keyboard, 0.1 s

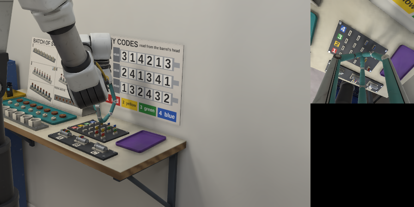R -191 474 1360, 0 100 1, 77 0 -64, 0, tips 0 -7 199, 5 4 199, -5 4 199. Camera 524, 1 28 96, 100 -3 0

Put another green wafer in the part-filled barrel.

> a7 r1 s20
